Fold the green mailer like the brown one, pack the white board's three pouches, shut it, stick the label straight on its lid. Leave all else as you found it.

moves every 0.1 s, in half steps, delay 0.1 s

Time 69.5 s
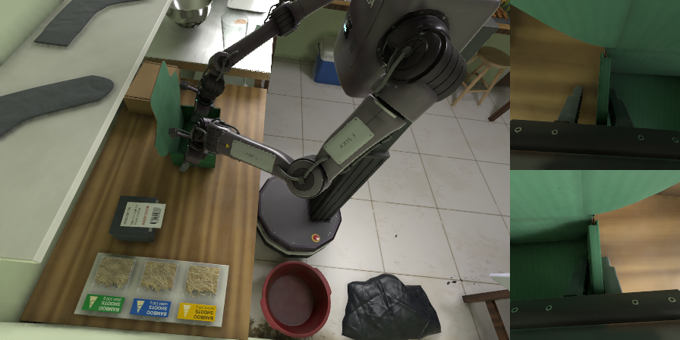C558 R455704435458590511500488599017e536622484 L454703375455589494502507600034e544628326

hold
hold
R500532506504500502517
hold
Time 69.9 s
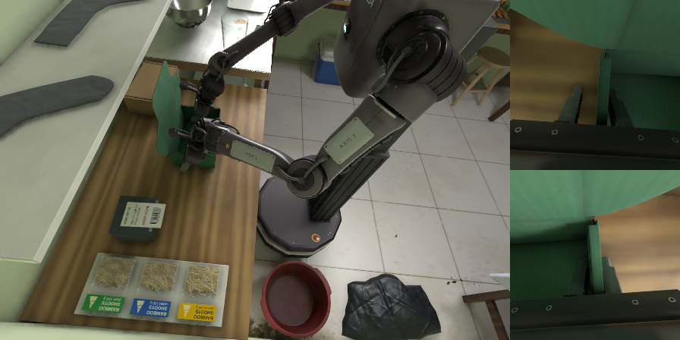C558 R455704435458590511500488599017e536622484 L454703375455589494502507600034e544628326

hold
hold
hold
R500530504
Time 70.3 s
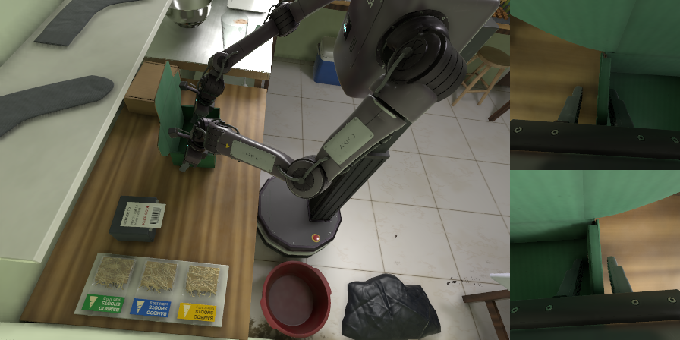C558 R455704435459590512500487599034e536622484 L454703375455589494502507600034e544628326

hold
R498532502500500506500
R496532502498500508500
R496532502496500510500
R496534502494500512500
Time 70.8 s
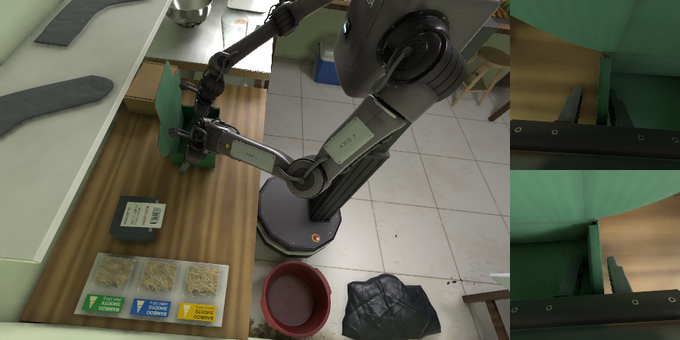C558 R455704434457590509500490599034e537622485 L454703375455589494502507600034e544628326

hold
hold
R498528506 L504522498
R498516506 L504506498
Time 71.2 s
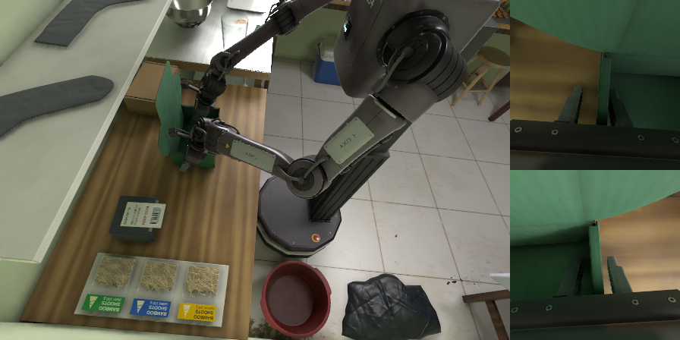C558 R454703434456589508500492600034e537622486 L454703375455589494501507600034e544628326

R498500506 L502496504
R498488504 L500488512
L500492514
R504502502 L502504508
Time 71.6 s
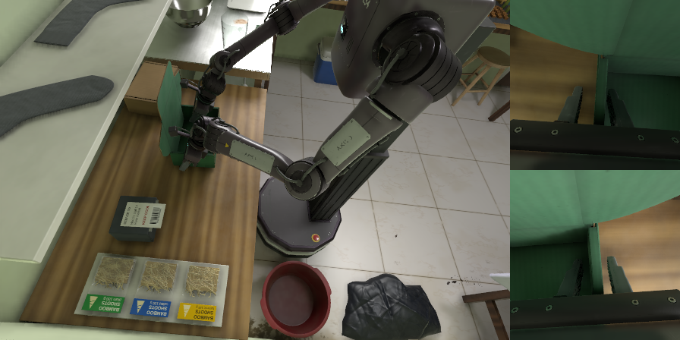C558 R453702435455589508501491600034e538622488 L453702376454589493501509600034e545629325

R506514500 L504514502
R504520500 L504520498
R504528500 L504528498
R504536502 L504536498
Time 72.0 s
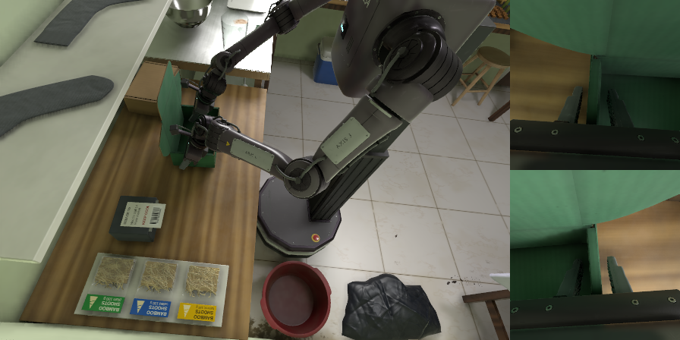C558 R453703435454588508501492600034e538622487 L453703377453588493501508600034e544628326

R504538502 L504540498
R504538502
hold
hold
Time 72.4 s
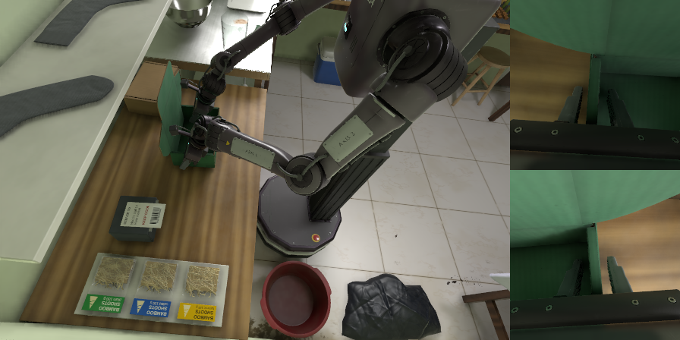C558 R454703435455589507501492600034e537622486 L453703378454589493501508600034e544628328

R502532502 L502532498
R504508502500500500500e500496510 L504508498500498500500
R506478502498500496500 L508478500502498496500
R504436500494500500500 L508434502506498498500
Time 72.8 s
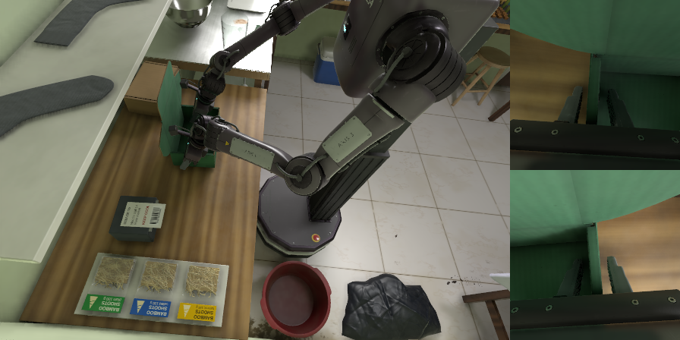C558 R454703435458591507500493600034e538622487 L454703377458590493501508600034e545630328

R510400498490498504521 L512396502510498502521e520504490
R516392506490494506500 L528394492510500504500
R512400512490488506500 L540408478508500506500
R506422522492478510500 L554438454504500506500
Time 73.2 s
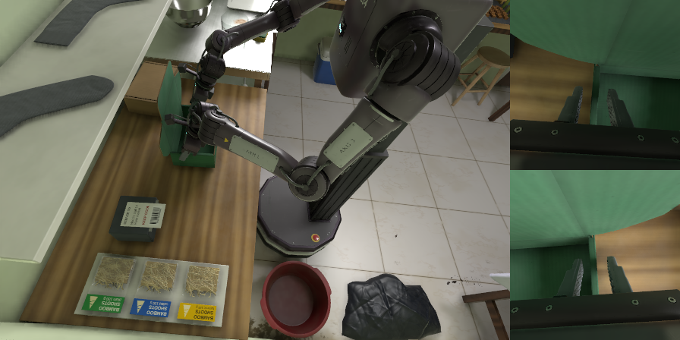C558 R456683435456590499497499600034e542621494 L457683376457590499500501600034e553633325

R502444532494470514500 L568464436500500506500
R502456536494466514500 L576478428500500506500
R504456536492466514500e528460566 L576480424500500504500
R506456536492466516500 L568480416500500502500
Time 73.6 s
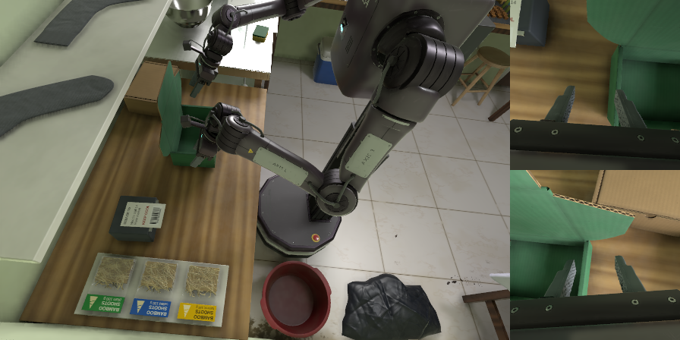C558 R456670442449585484475503597055e548614509 L472675363453588500500500600055e571634315

R506456536494468516500 L558484408e564482456
R504458536494468516500 L544490400e550476454
R502456534492466516500 L530494396498502498500
R506458534494466516500 L518498392500502494500
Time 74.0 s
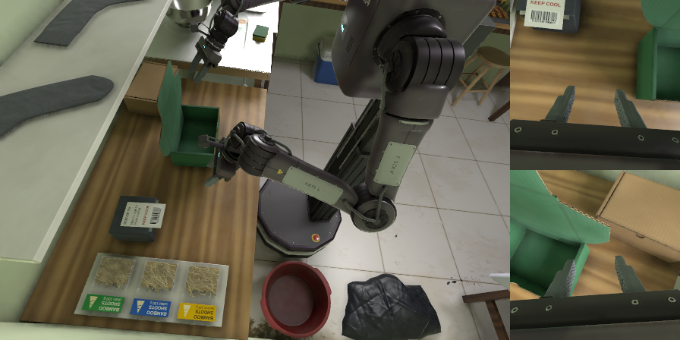C558 R457661450446577467451503587055e556605520 L482671342452588501501500600055e584629305

R506458534494470514500 L510500390500502492500
R506474522496482508500 L506500392500502492500
L504500392498502492500
L504500392500502492500e494452450
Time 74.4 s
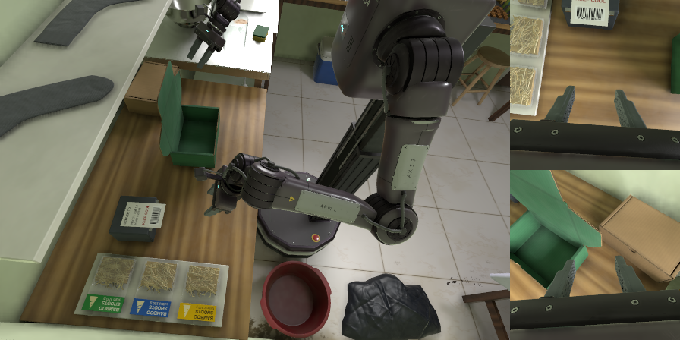C558 R458654456447572455436501577055e560600525 L484671318457590501503500600055e585623298

R500500498500500500500 L502500392500500494500e494448448
L504498390498500494500e490456460
L504498394500502492500e486448460
L504498394500502492500e480448464
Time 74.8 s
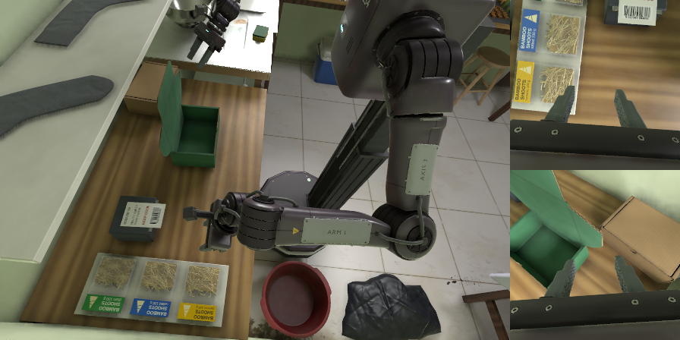C558 R458654455447572455436501577055e560600525 L484671294462593502504500600055e584611287

L504498400498502494500
L504498440
hold
hold
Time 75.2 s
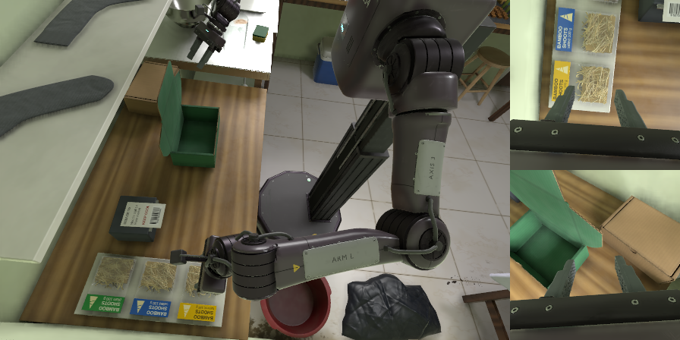C558 R458654455447572455436501577055e560600525 L484671277466594502505500600055e581606284

L502498504
hold
hold
R502500502 L502500502
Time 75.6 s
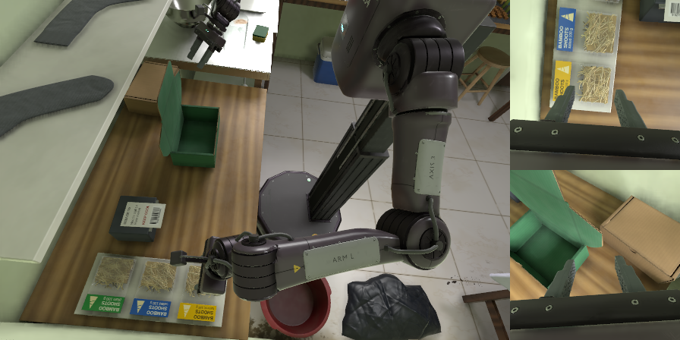C558 R458654456447572455436501577055e560600525 L484671278465594501505500600055e581606284

R504502502
hold
hold
R502498502
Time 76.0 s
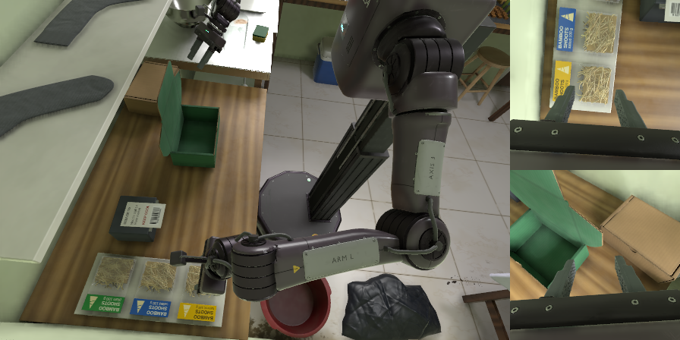C558 R458654456447572455436501577055e560600525 L483671278465594501505500600055e581606284

L502500502
R502502502 L502504502
R502516502e496518498 L502514502e492516500
R502532500e496536498 L502530502e494532498
R502544500e496546498 L502544502e494544500
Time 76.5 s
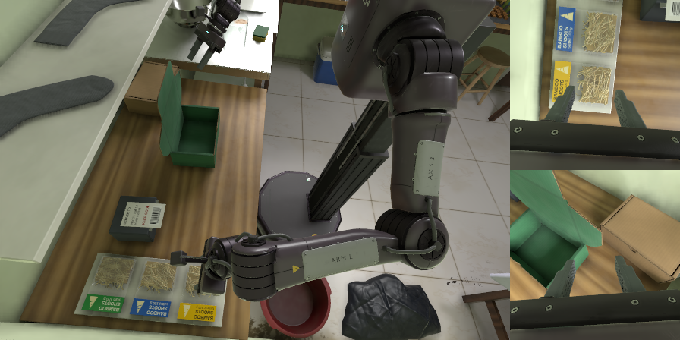C558 R458658456447572455436501577055e560603525 L483675278466594502505500600055e581610284

R502552500e498548496 L502552500500500500500e494548502
R502548502e498546496 L502546500e494546502
R504540502e498544498 L502538502e496542500
R502538502e498544498 L504536502e496542500
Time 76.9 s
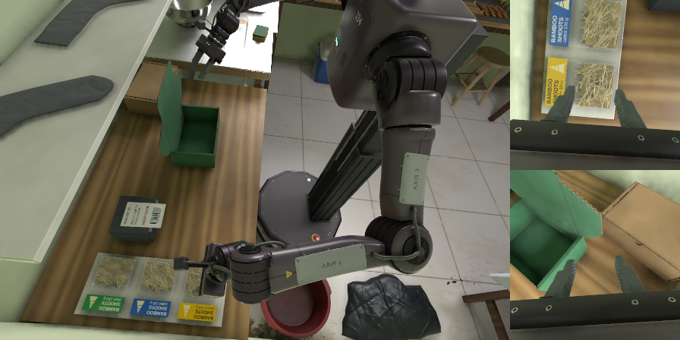C558 R458668456447572455436501577055e560613524 L483685278466594502505500600055e581619284

R502536502e496542498 L504534502e496540500
R502522502e496534500 L502522502e494534498
hold
hold
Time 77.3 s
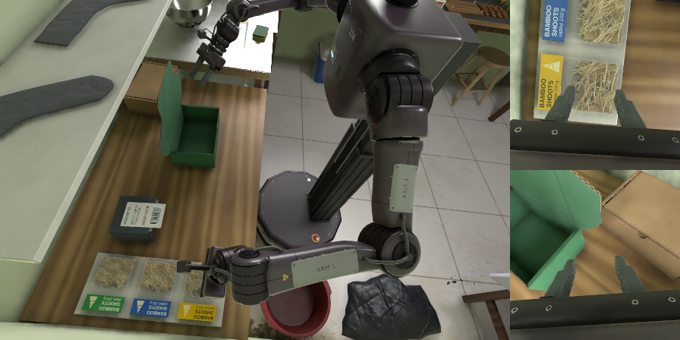C558 R458674456447572455436501577055e560620525 L483691278466594502505500600055e581626284

hold
hold
hold
L490532494
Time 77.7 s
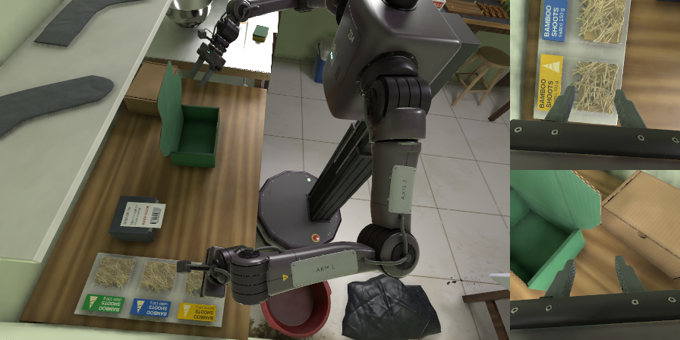C558 R458674456447572455436501577055e560619525 L483691278466594502505500600055e581626284

R502500500 L480562490
L484560492
L494538496500502500500
L502520500
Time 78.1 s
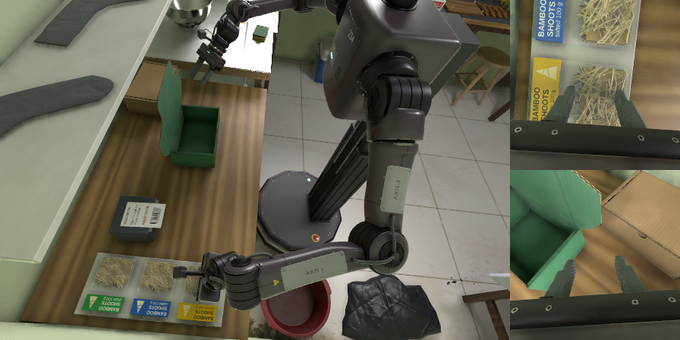C558 R458674456447572455436501577055e560619525 L480702276466594502506500600055e577629286

hold
hold
L504504500500498500497
hold
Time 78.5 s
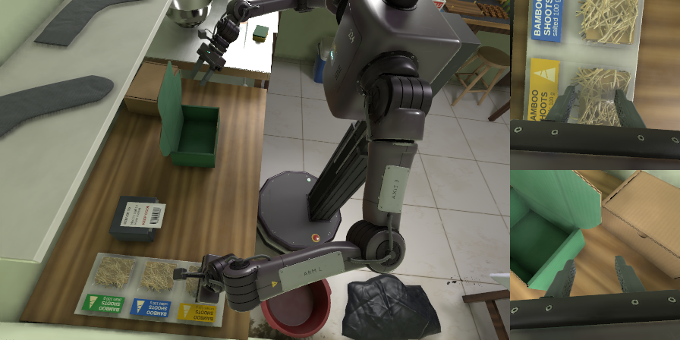C558 R458674456447572455436501577055e560620525 L480703276466594502506500600055e577630287

L504502502
hold
L504502500500500498497
hold
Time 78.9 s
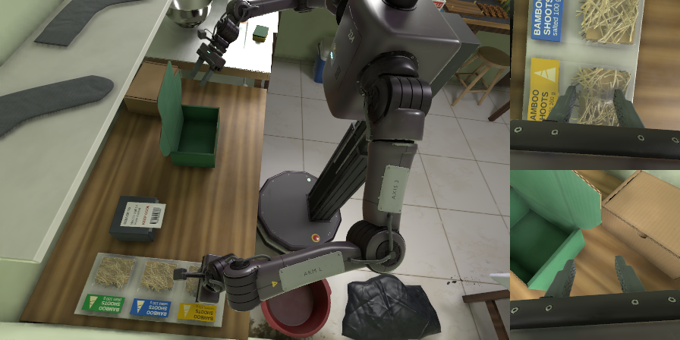C558 R458674456447572455436501577055e560620525 L480703276466594502506499600050e577630287

L504502500498500500497
hold
L504502500500500500497
hold
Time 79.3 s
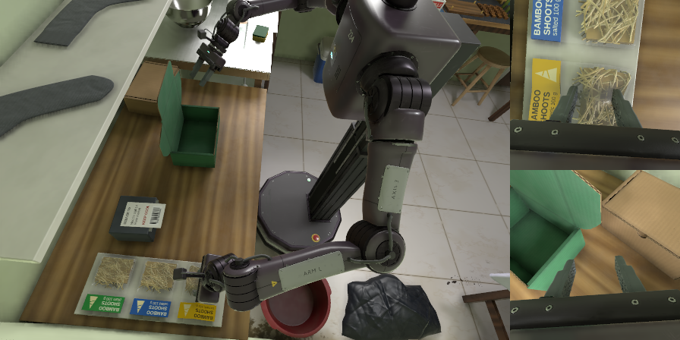C558 R458674456447572455436501577055e560620525 L480703276466594502506500600045e577630287

L504502500500500500497
hold
L504502500498500498497
hold
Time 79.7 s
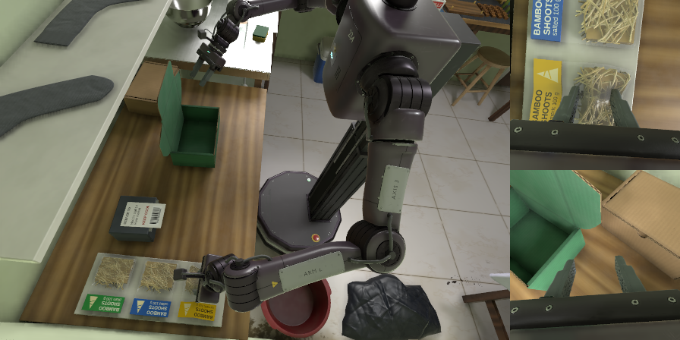C558 R458674456447572455436501577055e560620525 L480703276465594503506499600040e577630287

L504502500500500500497
hold
L504502500500500500497
hold
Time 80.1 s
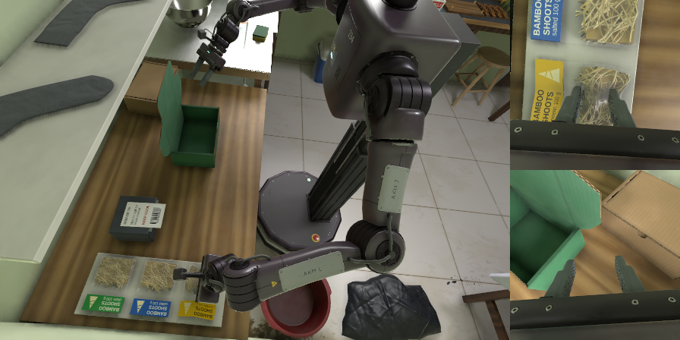C558 R458674456447572455436501577055e560620525 L480703276465594503506499600036e577630287

L504502500498500498497
hold
L504502500500500500497
hold
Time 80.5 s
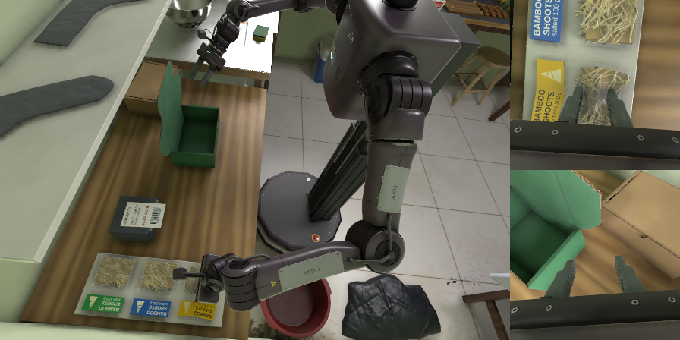C558 R458674456447572455436501577055e560620525 L480703276466594502506500600032e577630287

L504502500500500500497
hold
L504502500500500498497
hold
